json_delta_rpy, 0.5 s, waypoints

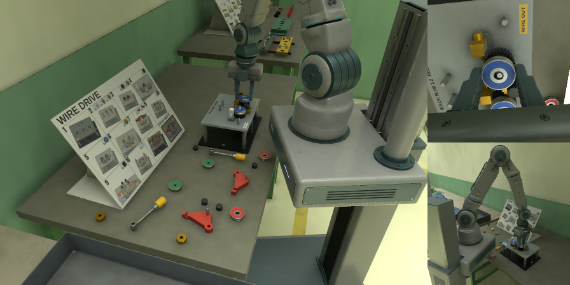R 230 -288 133, 0 0 -100, -94 34 0, 39. Base. Camera 374 745 677, -3 -81 -58, -100 4 -1

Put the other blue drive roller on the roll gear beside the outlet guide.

{"arm": {"position": {"x": 0.0, "y": -0.3, "z": -10.6}, "grip": 0.00}}
